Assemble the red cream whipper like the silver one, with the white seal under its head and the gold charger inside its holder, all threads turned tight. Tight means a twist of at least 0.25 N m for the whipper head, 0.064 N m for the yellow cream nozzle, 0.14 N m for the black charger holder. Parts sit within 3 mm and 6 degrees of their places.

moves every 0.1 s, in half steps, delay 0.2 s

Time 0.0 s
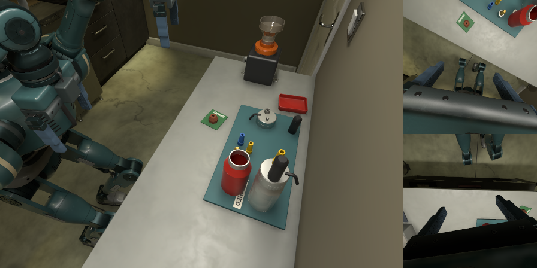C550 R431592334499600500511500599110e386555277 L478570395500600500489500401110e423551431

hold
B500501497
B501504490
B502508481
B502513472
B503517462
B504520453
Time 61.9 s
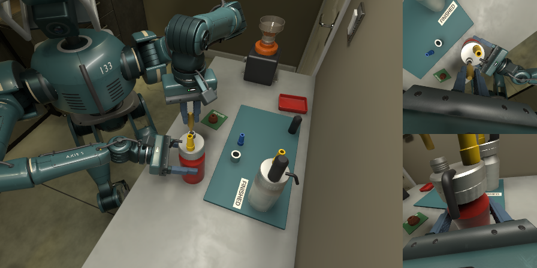C550 R496641347597524501501500400074e377610314 L492603352500600500403500477016e518572418

L502518499
L502528499
L502526499
L500516500
hold
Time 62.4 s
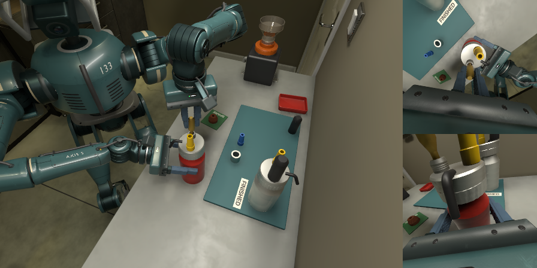C550 R496641347597524501501500400074e377610314 L492608351500600501403500477016e519573418

L500502500
hold
hold
L500500500500500500513
hold
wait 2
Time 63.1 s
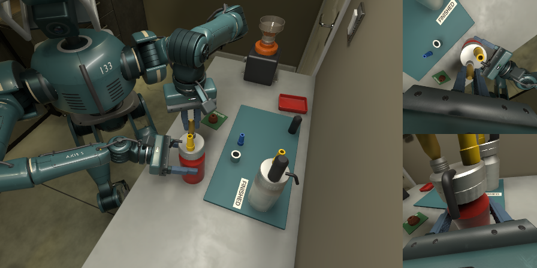C550 R496641347597524501501500400074e377610314 L492609351500600501403500477025e520574418

L502498499
L502488499
L503472501
L518448508500496500500
L541436517500490500514e493480517
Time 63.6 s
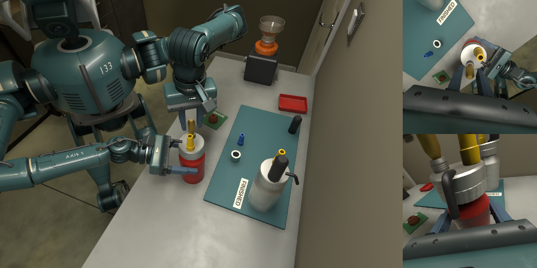C550 R496641347597524501501500400074e377610314 L492608351500600501403500477029e519574418

L578460531500482500500e509496538
L607494542500474500500e521512557
L620516549500468500500e523520565
L617526548500464500500e524526557
L619534547502460499500e525536550
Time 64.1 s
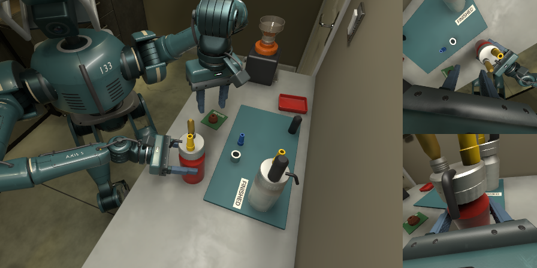C550 R496641347597524501501500400074e377610314 L508598358500600500407500464043e521573426

L619538547501460497500e521536543
L616540547501458497500e516534539
L613542546500458500500e514532531
L610546545500458500500e512530523
L613550546501460497500e509528518
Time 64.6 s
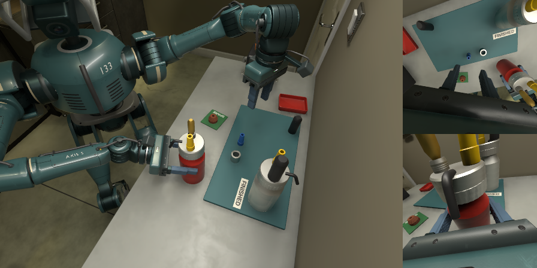C550 R496641347597524501501500400074e377610314 L540607372500600500426500433043e526581439

L610556545501462497500e509526509
L604560542499466498500
L595564537499472498500
L581564532501476497500
L551552518501486497500
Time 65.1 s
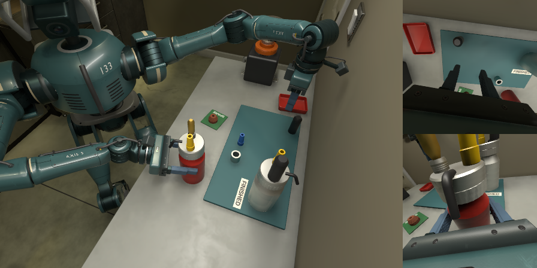C550 R496641347597524501501500400074e377610314 L570621385499600500455499410043e529589443

L524538507499494498500
L507520501
L502506499500498500500
hold
hold
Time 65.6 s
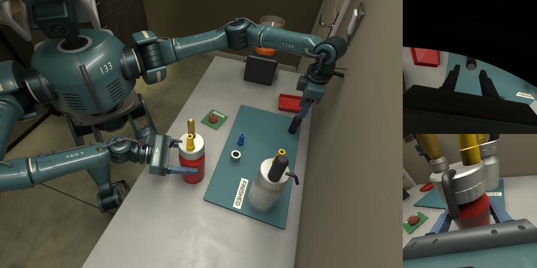C550 R496641347597524501501500400074e377610314 L582633390500600500467500406043e531594442

L498510496
L497522495
L498538496
L500546496
L501542497
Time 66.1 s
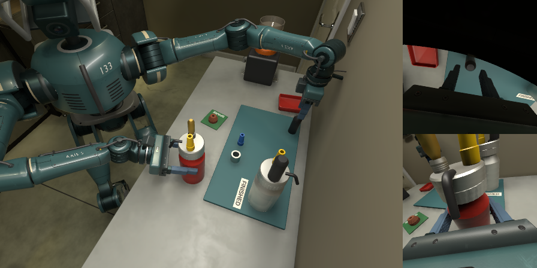C550 R496641347597524501501500400074e377610314 L582636389500600500468500405043e531595443

L500534500
L500522500
L500510500
L500504500
hold
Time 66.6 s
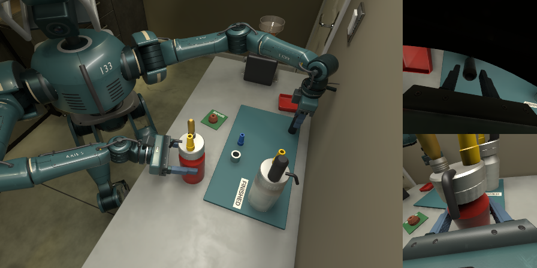C550 R496641347597524501501500400074e377610314 L582646389500600500468500405043e531598444

hold
L500500500500500500472
hold
hold
L502500499
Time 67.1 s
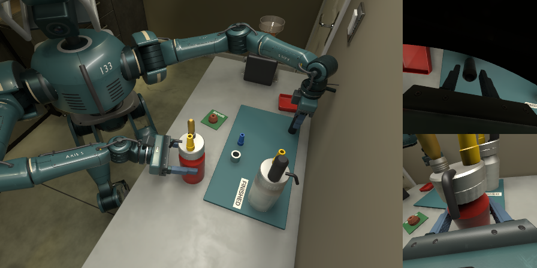C550 R496641347597524501501500400074e377610314 L582646389500600500468500405038e531598444

hold
hold
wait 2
L500492500
L497480499500496500500
L485456492500478500500
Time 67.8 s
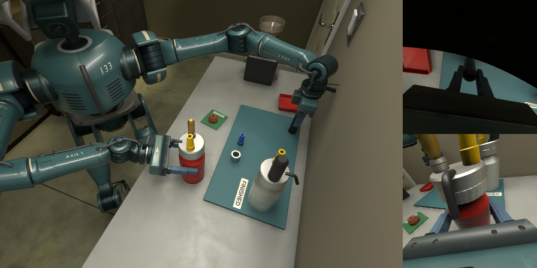C550 R496641347597524501501500400074e377610314 L582646389500600500468500405028e531598444

L467434486500454500500
L447426477500426500500
L433428472501408502500
L430436472501398502500e491470500
L430442472501392502500e490468499
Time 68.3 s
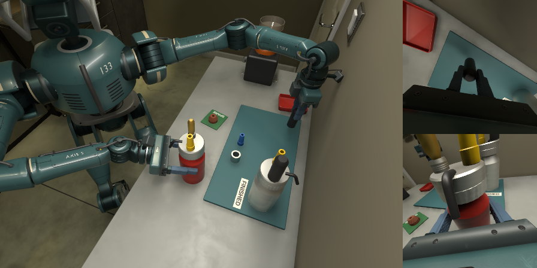C550 R496641347597524501501500400074e377610314 L575632386500600500501500400028e531594444

L433448472500390500500e492470493
L436452473500392500500
L438454474501392502500
L439458476499392503500
L439460476500392500500
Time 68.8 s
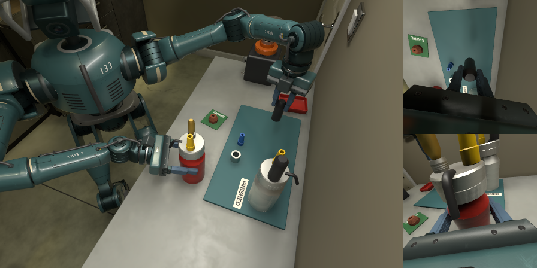C550 R496641347597524501501500400074e377610314 L554615377501600500590500456028e528585442

L441460475500392500500e485464485
L440460473500390500500e481460485
L438462474500390500500e480462484
L439464476501392502500e479464482
L438462474501392502500e476460481
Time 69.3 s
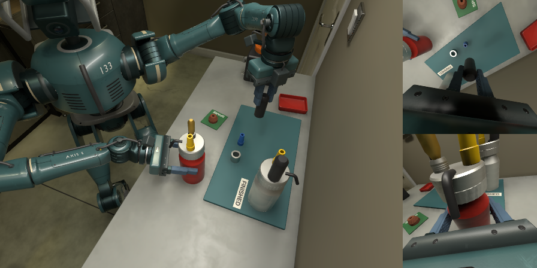C550 R496641347597524501501500400074e377610314 L537604370501600500584499555028e524576438

L436462473500390500500e473458480
L433462472500392500500e469456480
L430462472500392500500e463454477
L425462470500392500500e455452476
L416462466499390503500e447450474
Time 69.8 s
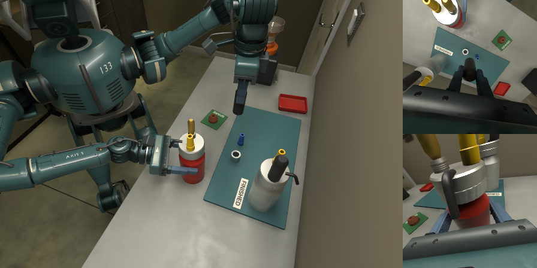C550 R496641347597523501501500400074e377610314 L521594364500600500507500600028e518567434

L412464463499394503500e441450470
L413478465500408500500
L422494469500426500500
L450508479501454502500
L482514492499480503500
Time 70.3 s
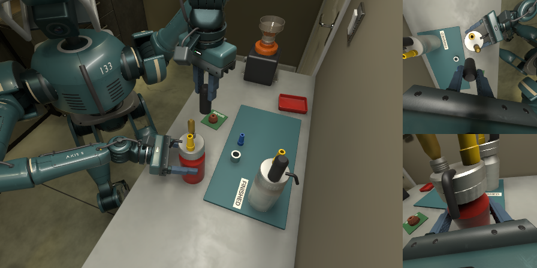C550 R496641347597523501501500400074e377610314 L496585354501600500417500556028e501552424

L499512498498494501500
L501504502500498500500
L500500500
hold
hold
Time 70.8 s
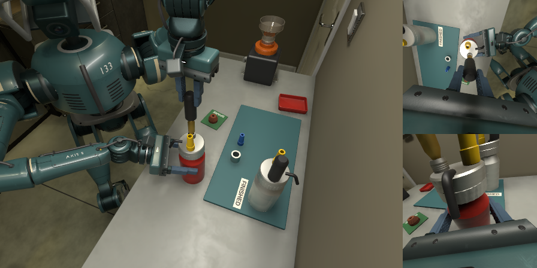C550 R496641347597524501501500400074e377610314 L492587352500600500409500542028e500551424

hold
L502504499
L502508499
L502522499
L501536502
L500546500
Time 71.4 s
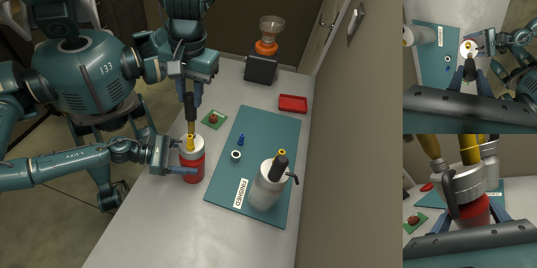C550 R496641347597524501501500400074e377610314 L492589351500600500410500543028e501552424

L500554500
L500552500
L500544500e526522497
L500532500
L502518499501506502500
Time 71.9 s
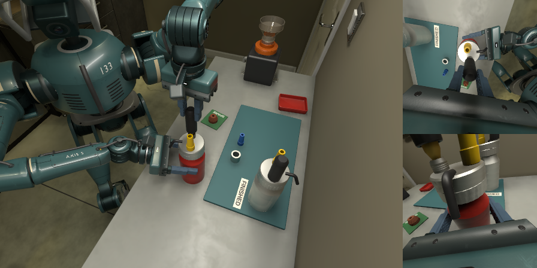C550 R496641347597524501501500400074e377610314 L492602352500600500410500543028e506556425

L502508499500536500500
L502508499500572500500
L500508500500598500500
L500508500500612500500
L500508500500618500500
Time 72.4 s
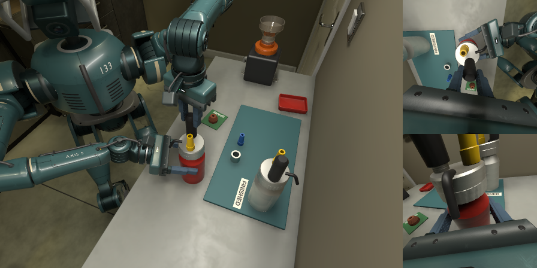C550 R496641347597524501501500400074e377610314 L492605352500600500424500565028e509559424

L501508502500618500500e515518494
L501508502500620500500e510512497
L500508500500620500500e513518495
L502508499500620500500e518524491
L502508499500620500500e519526492
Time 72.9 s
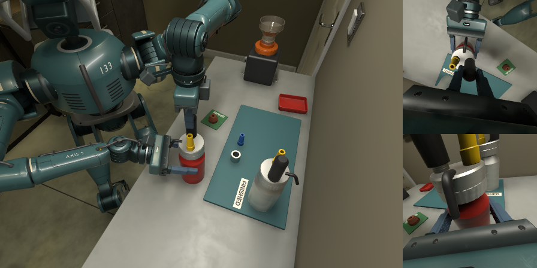C550 R496641347597523501501500400074e377610314 L492605352501600500533500594028e514565421

L501508502498618501500e517526493
L501508502498620501500e515526494
L502508499500620500500e514524492
L502508499500620500500e513524491
L502508499501620502500e511524492
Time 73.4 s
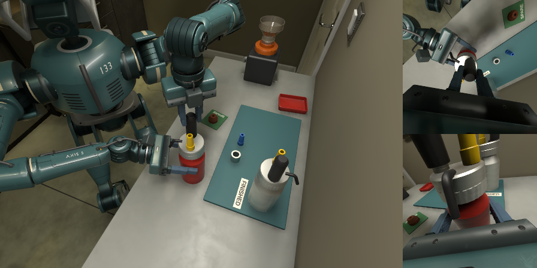C550 R496641347597524501501500400074e377610314 L492605352501600499597499523028e517570420

L501508502501620502500e511524492
L501508502500618500500e509516495
L502506499499620503500e504504503
L502506499501620502500e501502502
L502506499500618500500e502506499
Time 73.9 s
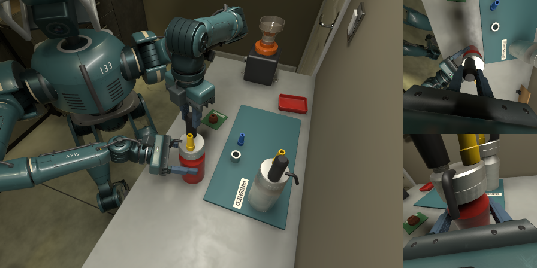C550 R496641347597524501501500400074e377610314 L492605352501600499554499416028e520575418

L502506499500620500500e502502499
L502506499500620500500e502502499
L502506499500618500500e501500502
L502506499500620500500e500500500
L502506499498620501500e499498503
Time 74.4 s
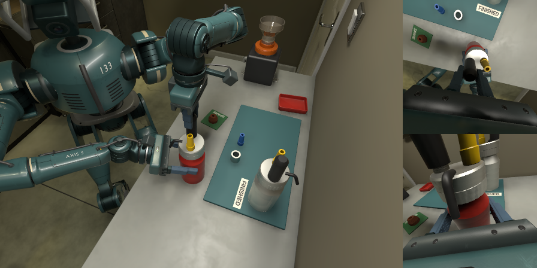C550 R496641347597524501501500400074e377610314 L492605352500600500448500415028e520575417

L500506500499616503500
L500506500501604502500
L500506500501588502500e505512493
L500506500501554502500
hold
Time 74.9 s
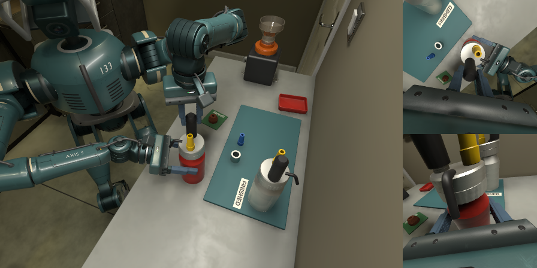C550 R496641347597524501501500400074e377610314 L492605352500600500400500502028e520576416

L502506499501504502500
hold
L500506500501502502511
hold
hold
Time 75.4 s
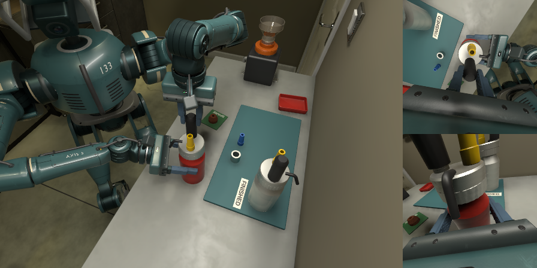C550 R496641347597524501501500400074e377610314 L492605352500600500402500517028e520577416

hold
L500498500500492500500
L502498499500452500500
L500498500500412500500
L500498500499390498500e491478514
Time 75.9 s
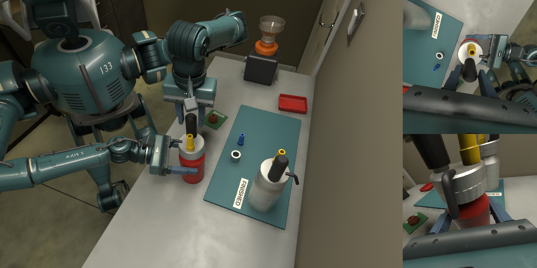C550 R496641347597524501501500400074e377610314 L492605352500600501401500511039e520576416

L501498502499384498500
L500498500500382500500
L502500499501382502500e490478510
L500500500500384500500
L500500500500384500500
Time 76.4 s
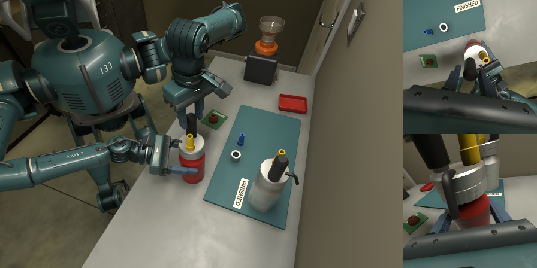C550 R496641347597524501501500400074e377610314 L492605352500600500442500419039e518571419

L500500500501384502500e487478509
L502500499501382502500
L500500500500382500500e483476511
L502500499502382499500
L500500500502384499500e481474510
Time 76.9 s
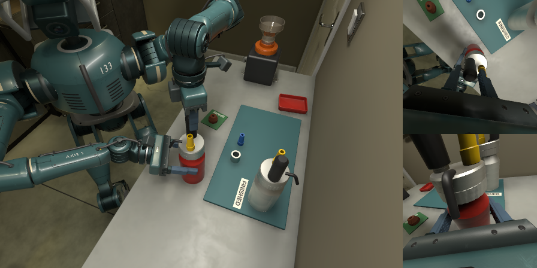C550 R496641347597524501501500400074e377610314 L492605352500600500537500407039e515566421

L500500500500382500500
L500500500500384500500e490486507
L502500499500384500500
L502500499500382500500e498498501
L500500500500382500500e504506500
